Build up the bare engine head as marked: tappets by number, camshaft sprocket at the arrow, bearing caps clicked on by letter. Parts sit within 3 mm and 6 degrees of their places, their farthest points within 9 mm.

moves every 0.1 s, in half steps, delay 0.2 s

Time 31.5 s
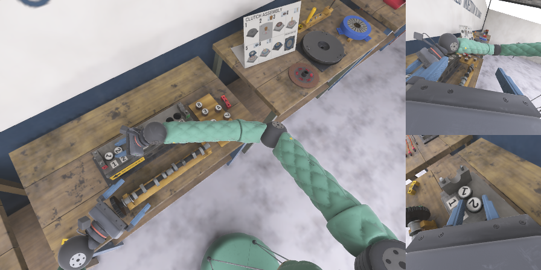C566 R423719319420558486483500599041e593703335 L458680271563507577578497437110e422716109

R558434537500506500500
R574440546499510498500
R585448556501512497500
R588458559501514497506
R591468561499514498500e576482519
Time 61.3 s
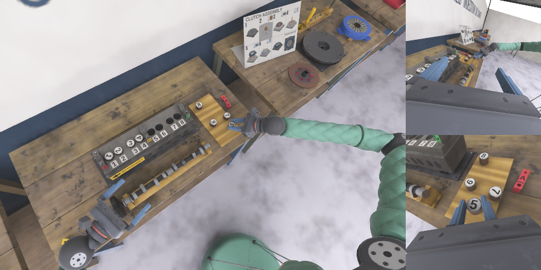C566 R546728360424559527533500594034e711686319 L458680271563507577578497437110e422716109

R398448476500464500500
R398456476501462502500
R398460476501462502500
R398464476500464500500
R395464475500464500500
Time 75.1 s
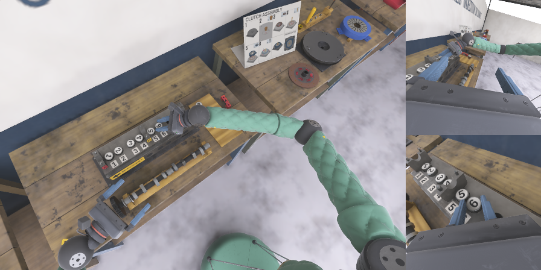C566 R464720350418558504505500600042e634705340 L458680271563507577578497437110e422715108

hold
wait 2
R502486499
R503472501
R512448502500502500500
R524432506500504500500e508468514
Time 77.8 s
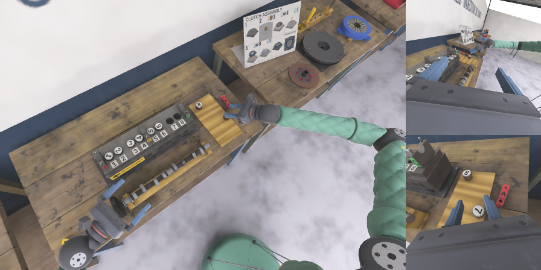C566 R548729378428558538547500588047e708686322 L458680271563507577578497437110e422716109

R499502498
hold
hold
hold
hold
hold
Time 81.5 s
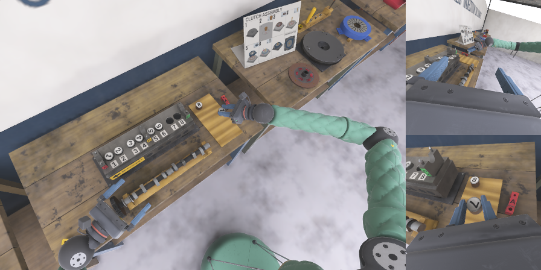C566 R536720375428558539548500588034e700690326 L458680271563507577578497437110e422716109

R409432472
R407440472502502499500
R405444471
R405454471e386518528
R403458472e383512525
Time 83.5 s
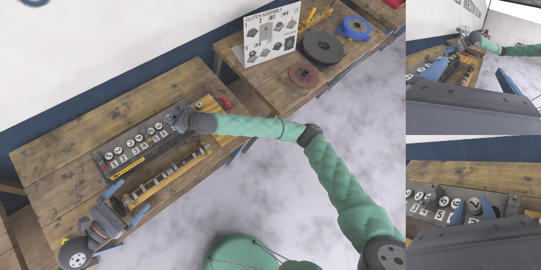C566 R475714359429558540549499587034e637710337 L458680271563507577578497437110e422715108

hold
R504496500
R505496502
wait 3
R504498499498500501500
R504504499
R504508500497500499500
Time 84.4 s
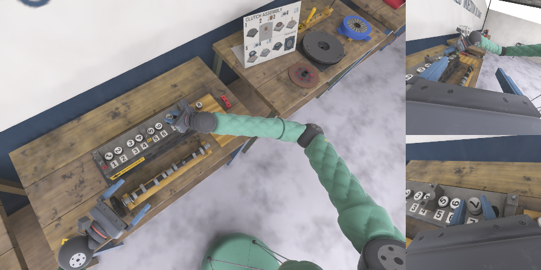C566 R475713359429558540549500587034e638710337 L458680271563507577578497437110e422715108

R504508500497498499500
R502506499500494500500e501494504
R502508499500488500500
R504508499500486500500
R504510499500488500500
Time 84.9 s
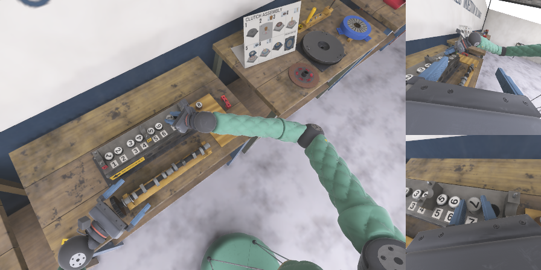C566 R475716359428559537547501588034e639709338 L458680271563507577578497437110e422716109

R506510498500492500500
R504508499500494500500
R504506499500496500500
R504506499500498500510
R504502499500500500507
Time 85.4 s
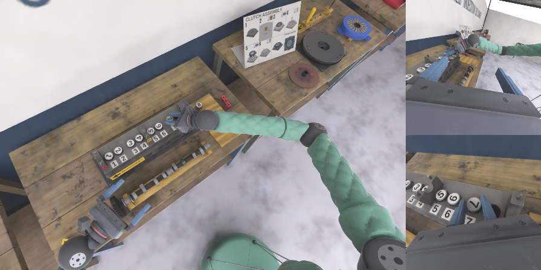C566 R475719359425559531539501592034e641708338 L458680271563507577578497437110e422716108

hold
hold
hold
hold
R502490499
R504476500
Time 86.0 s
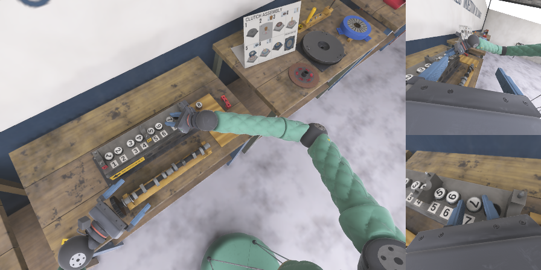C566 R476720359425559531539501592041e641709338 L458680271563507577578497437110e422716109

R508452503499500496500
R512434508497500493500
R522428517496498489500
R536436531494498485506
R552456548493498481500e513442523
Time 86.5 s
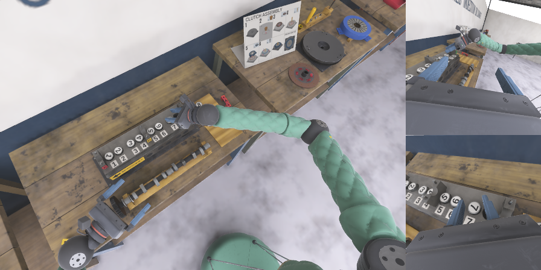C566 R478709361428563529538501592041e641702341 L458680271563507577578497437110e422716108

R563480561492498480500
R571506571491498478500
R574526572490498476500
R573544570490500476500
R569556565492500475500
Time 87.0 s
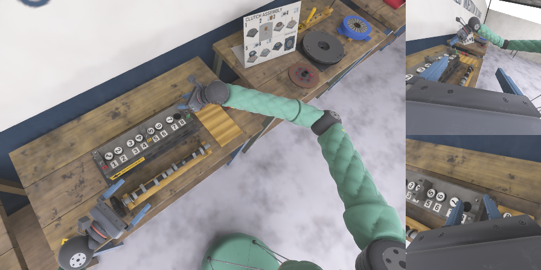C566 R491705375439575524537501593047e647691345 L458680271563507577578497437110e422716109

R563568556493498477500
R558572552493498477500
R546572540493500481500
R529562525496500489500
R518554512
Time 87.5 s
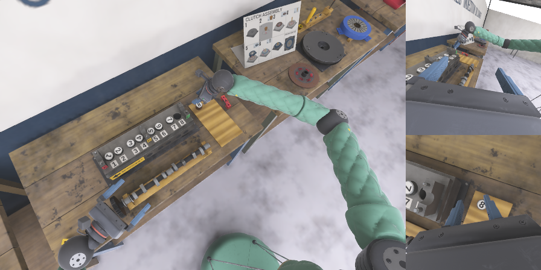C566 R508723391457589516536500593047e652689344 L458680271563507577578497437110e422716108

R508540503
R502522499
R502512499
hold
hold
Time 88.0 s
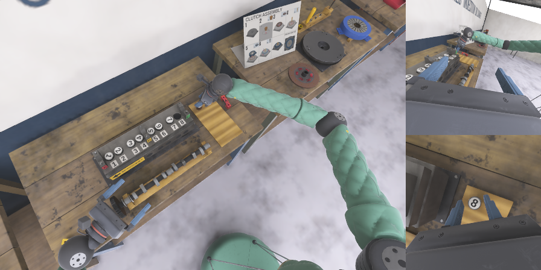C566 R510733393459590516536500593047e653692343 L458680271563507577578497437110e422716108

hold
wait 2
R501506497
R501514497
R501524497
R502524499500500500500
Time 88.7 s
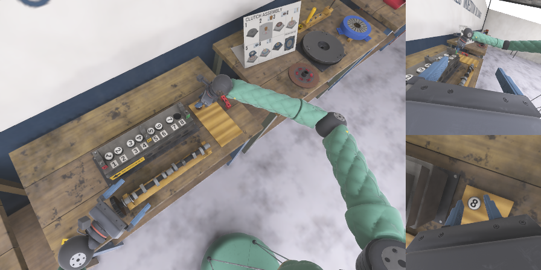C566 R511735393459590516536500593047e653693343 L458680271563507577578497437110e422716108

R501520497
R502510499
R502504499
hold
R502498499500500500479
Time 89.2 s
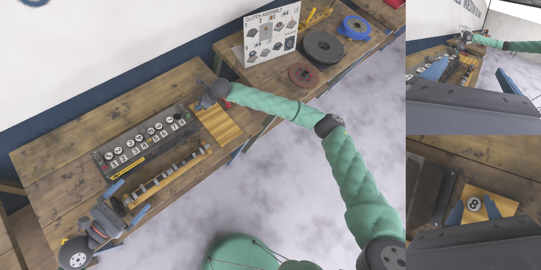C566 R510740393459590516536500593047e653695342 L458680271563507577578497437110e422716108

hold
hold
hold
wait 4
R501488497
R501476497500498500500
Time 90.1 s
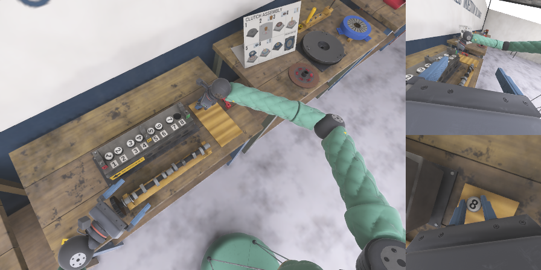C566 R510740393459590516536500593034e653695342 L458680271563507577578497437110e422716108

R499452496500494500500
R495430493500486500500
R490416487500476500500
R486416480500468500500
R479420474500464500500
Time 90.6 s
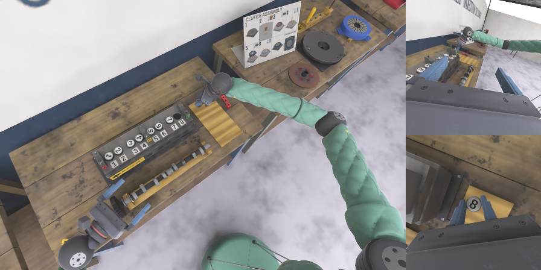C566 R509727391458590512526500596034e652690344 L458680271563507577578497437110e422716108

R475422469500462500500
R470426462500462500500
R464430458500464500500
R457438452498464501500
R457448451498464501500
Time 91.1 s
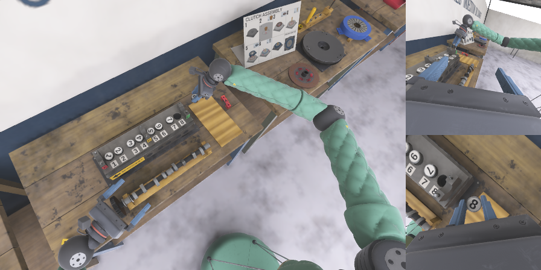C566 R501708383457590497493500600034e644683347 L458680271563507577578497437110e422716108

R452460444500464500500
R448472441501464502500
R452494446501466502500
R460518454500470500500
R473540465500476500500
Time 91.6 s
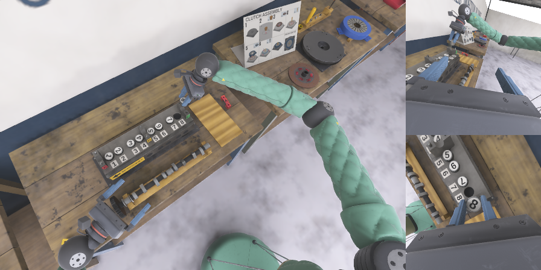C566 R489700369459590484462500593034e630681348 L458680271563507577578497437110e422716108

R485552478500484500500
R496550491500492500500
R499538496
R502522499
R504512499
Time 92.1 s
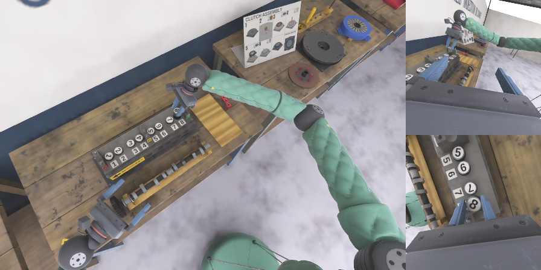C566 R484712364462590478450500587034e626686347 L458680271563507577578497437110e422716108

hold
hold
hold
R502498499499500503500
R500502500497500508500
R502504499495498509500
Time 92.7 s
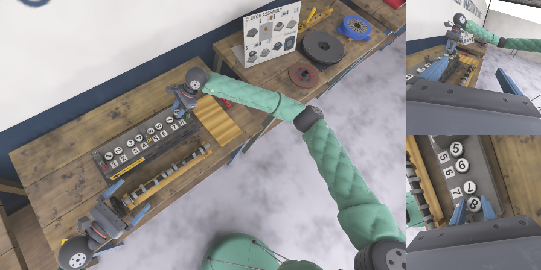C566 R484714364462590478451500587034e626687347 L458680271563507577578497437110e422716108

R504508499498496505500
R504508499498492501500
R501508497500488500500
R501506497500486500500
R504508499500490500500
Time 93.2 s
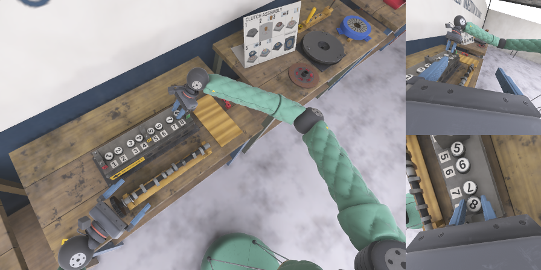C566 R484717364459588475448500585034e627690346 L458680271563507577578497437110e422716108

R502512499500492500500
R501514497500494500500
R501506497
R501502497499498503510
R501500497499500503506
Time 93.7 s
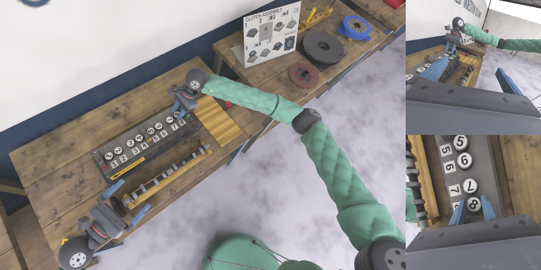C566 R484720364463588472440500580034e625691345 L458680271563507577578497437110e422716108

hold
R501496497500500500500
hold
hold
hold
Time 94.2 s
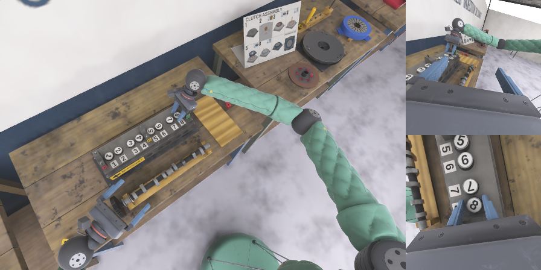C566 R484721363462588471440500580040e625691345 L458680271563507577578497437110e422716108

hold
R503490501 L506498500499500503500
R504480499 L508502499498502505500
R507474486503500501500 L513516499495502515500
R515476473507500501500 L513532499493504525500
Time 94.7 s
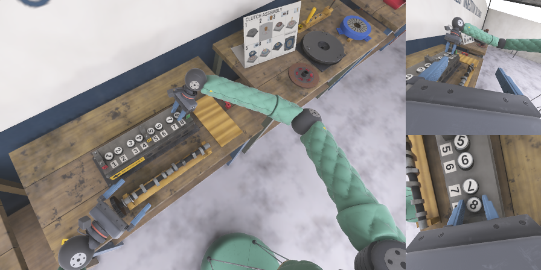C566 R484720364462588471440500580040e625691345 L459680271563508577577498437110e422715108

R520480458513500501500 L513542499492504533500
R523486450520502503496 L511542500491504536460
R526492442527502502500 L511542500491504538460
R528496439529502503500 L508542499491502538460
R528500439531502503500 L506542500491500538460
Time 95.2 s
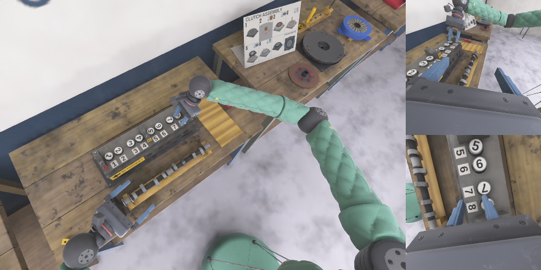C566 R488715354461590482441490580037e631689346 L461690271561528574574513434095e418708109

R528502439531504503500 L504542500492498540470
R526504440532504504500 L505542502492498540500
R526506440532504504500 L503540503494496539500
R528508439532506504500 L503540503494494539500
R528508439532508504500e501504497 L503542503494494539500
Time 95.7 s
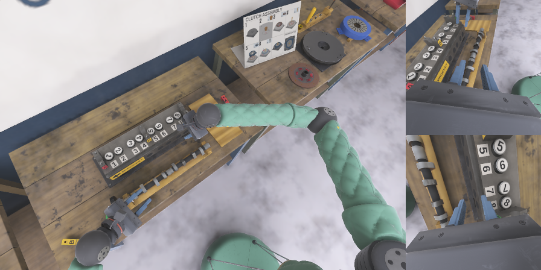C566 R494716339458590510444466575036e640688346 L462702271547552571566533433036e414701111

R528510439531508503500 L501540504496492538500
R526510440531510503500 L502538506498492538500
R526514440530510505500 L500540506498490538500
R523514444528510506500 L500540506498488538500
R522518448524508506500 L499538507500486537500
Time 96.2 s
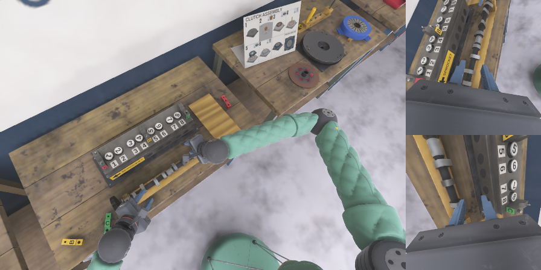C566 R500719323457582538451443566036e641690345 L462713273521566572556552436036e413702115

R517518452520508503500 L499538507501486536500
R513520462514506503500 L497538510502486532500
R507522474510504503500 L499536513502488527500
R502524488 L499534520501492519500
R496520501 L499530524
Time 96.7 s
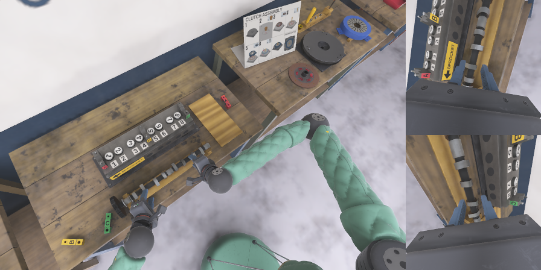C566 R504725311457572555457430557036e636697343 L461723275492568573545568442036e416711121

R496514506 L497518519
R498508505 L500508511
hold
hold
hold
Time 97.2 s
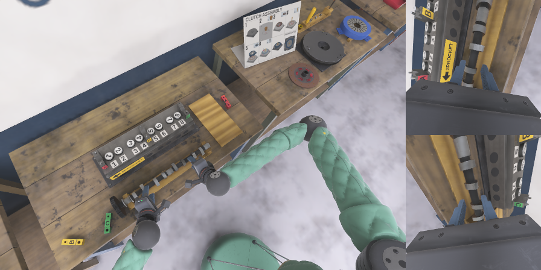C566 R503729311457571556458429557036e635700342 L460729279486567573542571443036e419717126

hold
hold
L504498500
hold
hold
L503496501
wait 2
R500502504 L502500506e498502512
R495508509 L501506513e500504515
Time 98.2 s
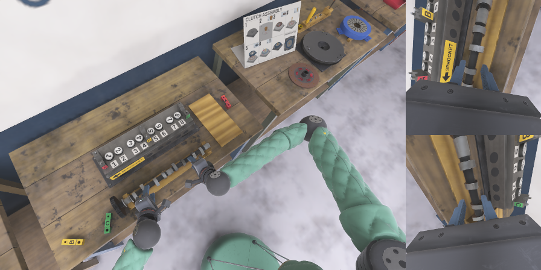C566 R503729311457571556458429557036e635700342 L460729280486567573542571443036e419718126

R491516514 L499514520
R486522519 L497520525
R487524520 L497522525
R490518517 L498518522
R494510511 L500510515
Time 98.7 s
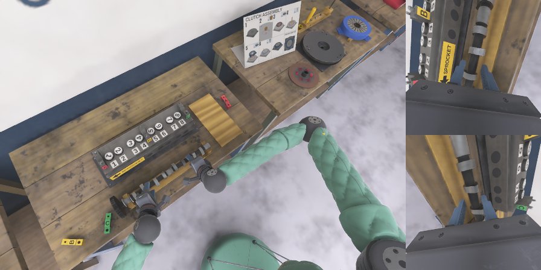C566 R500734315457571556458430557036e635701342 L459734285486567573542570443036e420720130

R498504505 L501504508
R501500502 L501500504
hold
hold
R502498499500500500464 L502496499500500500464
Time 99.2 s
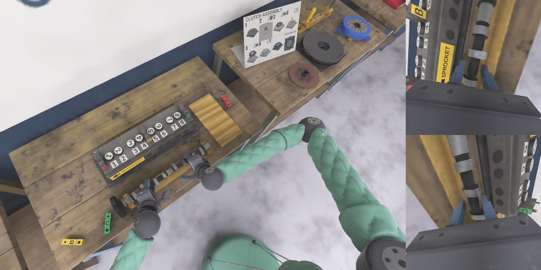C566 R499736317457571556458429557036e635702341 L459736287486567573542571443036e421722132

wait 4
R504500499
hold
hold
R504490499 L502488499
R504480499 L502478499
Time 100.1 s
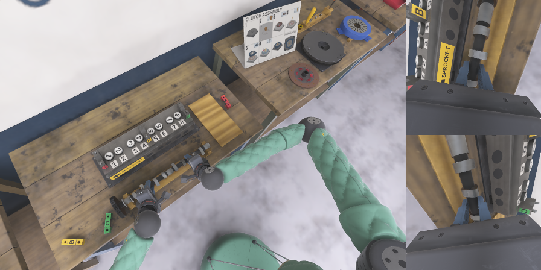C566 R499736317457571556458429557021e635701341 L459736287486567573542571443021e421722132

R504462499 L502460499e490488513
R501444502 L499440503e486480519
R490426513502502506500 L488416513e480472536
R479414528 L477404529e478470552
R468414545 L467394541500500506500e478470565
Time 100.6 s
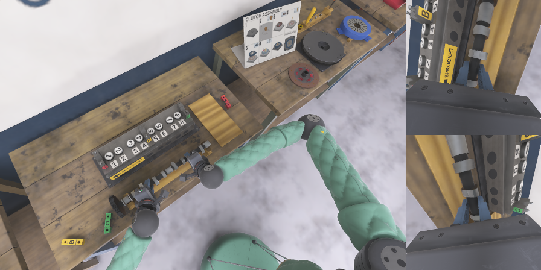C566 R498728318459572557456430556021e633697343 L458729289488567573544569443021e419719135

R459426555 L460404550e483472569
R454436563 L455418559e485474571
R451444567 L452430562e489478565
R449450568 L450436563e494482565
R448454570 L449440566e495480569
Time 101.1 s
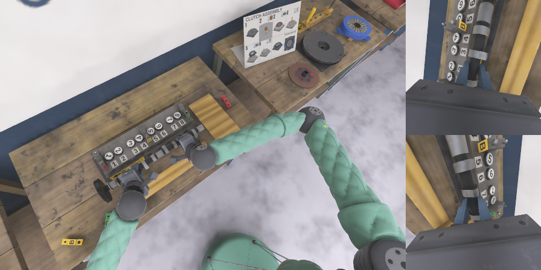C566 R487710333458571556457430557021e627687347 L447711304487568572543569443021e415713150

R449462572 L449448568e497480568
R450472569 L451456565e500484565
R459486559 L459472553e504492552
R468500545 L468484539e505498539
R483514526 L482500520e507504523
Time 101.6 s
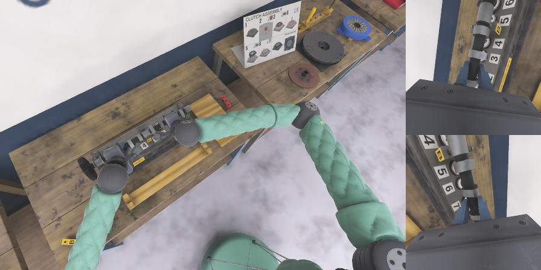C566 R473704351458571556457430556021e618682348 L433705322487568572543570443021e415709165

R495522509 L495508504e506508509
R504520500 L504504494e505510502
R504510499 L504494494e504508505
R504500500 L504484494e503502507
Le502500506
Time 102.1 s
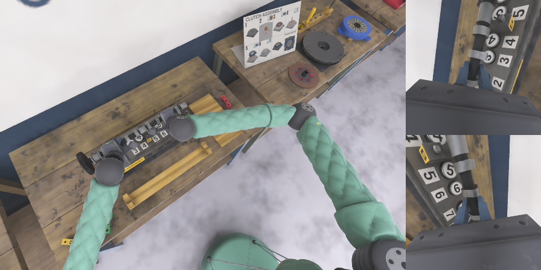C566 R470709355457571556457430556021e617684347 L430710325486568572543570443021e416711167

L504482494
L504482494503500501500
hold
hold
R502500499 L502486495
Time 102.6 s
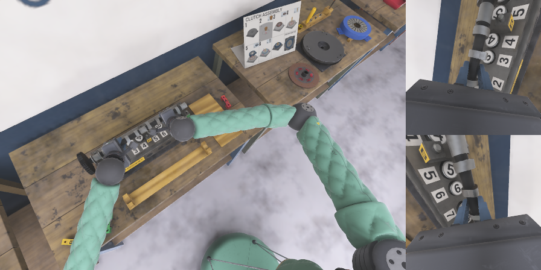C566 R470709355458571556457430556021e617684347 L430710325486568572543570443021e416711167

R503508501 L504494494e503506503
R503512501 L504500494e505508502
R504512500 L504502494e505510502
R504510499 L504500494e505508502
R504510499 L505498491e503506503
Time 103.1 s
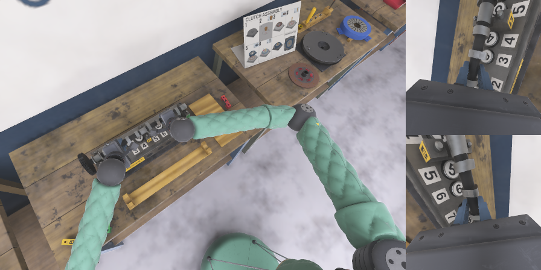C566 R470712355457571556457429556021e618685347 L430713325486568572543570443021e416712166

R504506500 L504496494e503504503
R504506500 L504496494e504506505
R503502501 Le504506505
hold
hold
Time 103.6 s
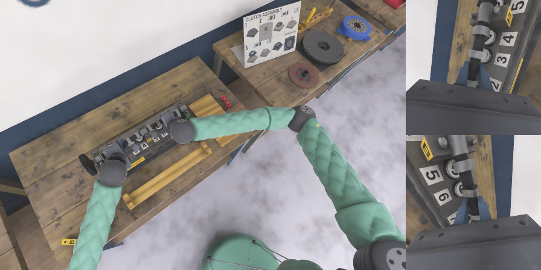C566 R470715355457570557458429556021e618687346 L430715325486567573542571443021e417713166

R503502501499500498512 L502502499502500499512
R502498499 L503498501
L503496501
hold
hold
hold
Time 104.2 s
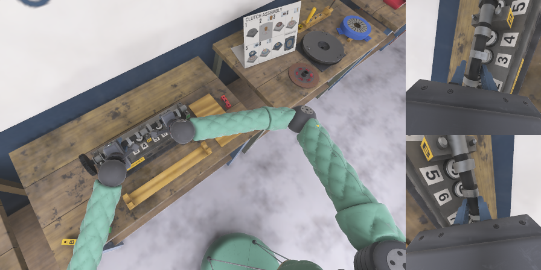C566 R470715355457571556458429557021e617687346 L430714325486567573543571444033e417713166

hold
hold
hold
R508488493 L504490490
R514478486 L505480481e493490494
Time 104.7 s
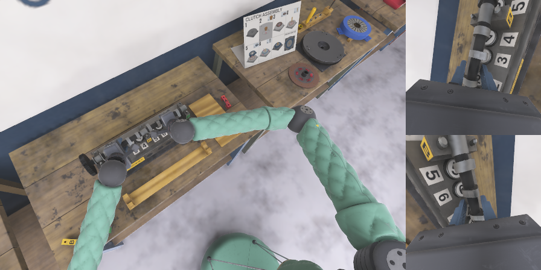C566 R470715355457571556457429557033e617687346 L430715325486567573543571444033e417713166

R521466477 L506468467
R530460473 L507460454
R545462482497500499500 L499464432498498494500
R561470502493500499500 L484472412496494489500
R579484525484498498500 L471484395492488480500e483476414
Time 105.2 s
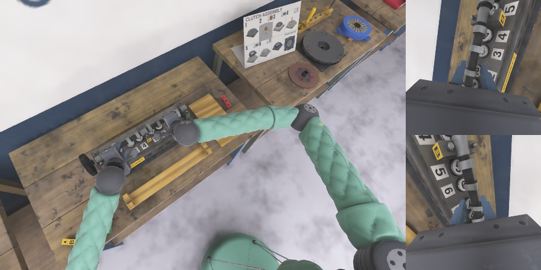C566 R476708350458571556457430557033e621684347 L431708315486567573544570444033e414710158

R592500541475494497540 L466498393491484473540e487476408
R598510556470494495540 L458508394492482469540e493478402
R597518560468494496540 L454516396495482465540e500482397
R592520562466496496540 L450520397497480465540e503478393
R587524562465496499520 L452522401499480466533
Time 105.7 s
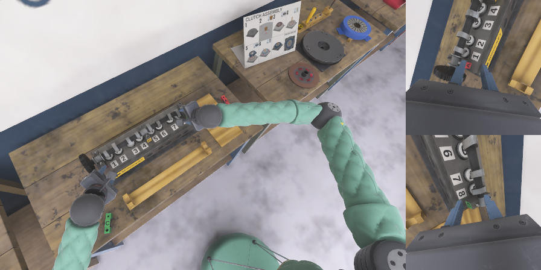C566 R499708361458583538453445568070e646681348 L421708288494574567566553448057e411703130

R586526565465496499500 L451524403502478467500
R589528568465498499500 L451528405504478468500
R584530565465500499500 L454528411507478469500
R582532566466500501500 L453528413509476468500
R583536568464500501500 L451532414509476468500
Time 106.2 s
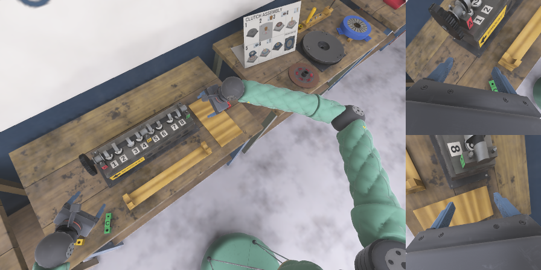C566 R521716377458590510450468581090e666681344 L408715264503572569588532464090e414693101

R582536566464502501500 L452534418512476470500e519436417
R579540568467504503500 L452536422512476471500
R575542563468504502500 L455538425513476473500
R563546556477502501500 L460544432513478478500
R551546546486502501500 L462546438511482485500
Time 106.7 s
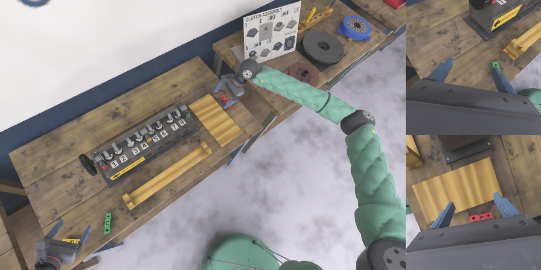C566 R541726395456588482452494588090e675683340 L395725243505564577599508487090e419674078

R533544530 L471544454507488491500
R519538514 L481536469504494494500
R506526504500500500500 L493526481
R502514499 L498516490
R502504499
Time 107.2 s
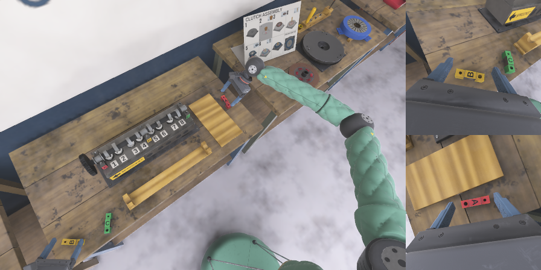C566 R549737402456586477453500588090e675687339 L388736233503558581600499497090e421665072

hold
L504496499
hold
hold
R501502497 L501496497
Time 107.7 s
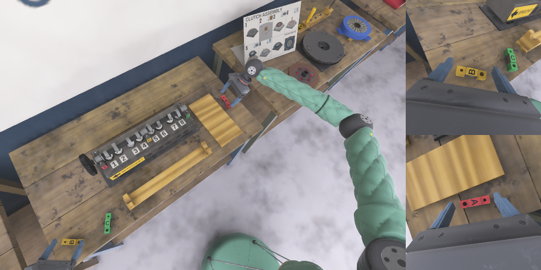C566 R549738402456586477453500588090e675687339 L388737232503558581600500496090e421665072

R499510498e487500505
R500524500e484506504
R501530502
R502530499
R501524497
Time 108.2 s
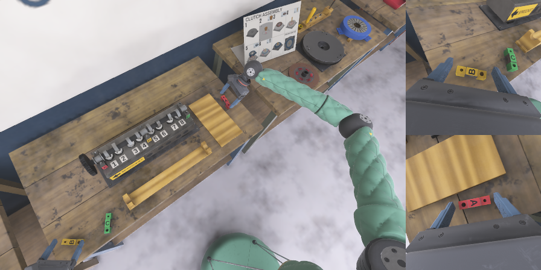C566 R548741402456587477453500588090e675687339 L388737232503558581600500496090e421665072

R503516497
R502510499
hold
hold
hold
